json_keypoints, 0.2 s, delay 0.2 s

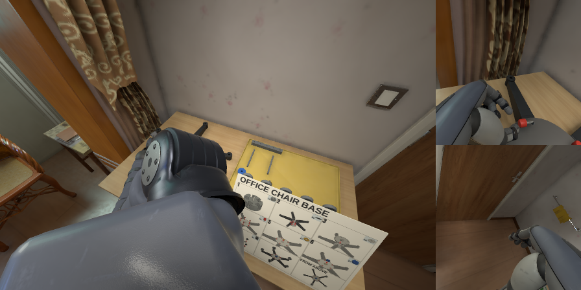R 462 -312 498, 0 0 -100, 100 0 0, 96, tips 15 -12 123, 21 106 124, 4 106 125, -13 107 122, -28 104 102. L -10 731 88, 63 44 -64, 57 -83 0, 8, tips 15 -30 123, 16 -63 124, 6 -44 73, -10 -40 66, -21 -39 59. Base. Head 72 48. Camera 75 74 736, 21 64 -74, 95 -32 0
{"right": {"points": [462.2, -312.4, 617.6, 404.2, -312.3, 497.6, 520.2, -312.2, 497.6], "thumb": [14.9, -12.0, 123.1], "index": [21.1, 105.6, 124.2], "middle": [3.9, 106.3, 125.3], "ring": [-12.5, 106.7, 121.6], "little": [-28.2, 104.4, 102.2]}, "left": {"points": [-85.9, 678.3, 165.1, -2.1, 718.8, 88.1, -18.2, 742.3, 88.2], "thumb": [15.2, -29.7, 123.4], "index": [15.7, -62.8, 124.3], "middle": [6.0, -43.5, 73.3], "ring": [-10.2, -40.1, 65.8], "little": [-21.2, -39.2, 59.3]}, "base": [0.0, 0.0, 0.000], "head": [1.250, 0.838]}

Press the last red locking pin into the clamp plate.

{"right": {"points": [462.4, -311.6, 617.8, 404.4, -311.5, 497.8, 520.4, -311.5, 497.8]}, "left": {"points": [-72.2, 693.6, 149.2, 14.7, 727.5, 71.6, -4.3, 757.5, 71.6], "thumb": [15.1, -25.1, 124.7], "index": [14.8, -68.0, 125.4], "middle": [6.0, -43.6, 74.7], "ring": [-10.6, -40.2, 66.0], "little": [-21.0, -39.2, 60.2]}}
